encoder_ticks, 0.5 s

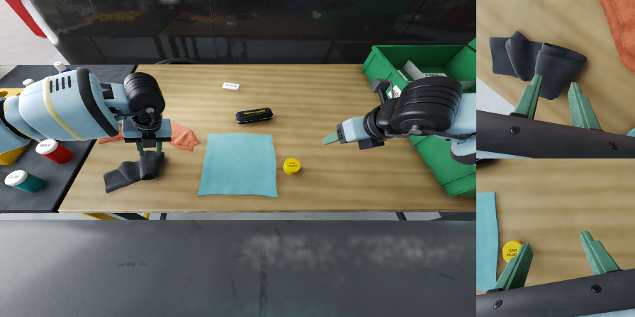R joints 114 69 -97 129 -114 70 54, 468 -288 139, 42 7 -91, 17 -98 1, 65. L joints 103 44 -91 106 -105 104 81, 463 272 83, -6 34 -94, 30 -89 -34, 36. Torso joints 441. Base. Head 0 58. Camera 164 -1 518, 53 0 -85, 0 -100 0
3343,2828,947,3511,752,2847,2667,65,3226,2547,1007,3260,856,3228,2965,36,441,0,0,2048,2049,2706

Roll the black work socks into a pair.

3343,2829,947,3511,753,2846,2666,65,3234,2525,965,3269,829,3228,2940,41,440,0,0,2048,2050,2706
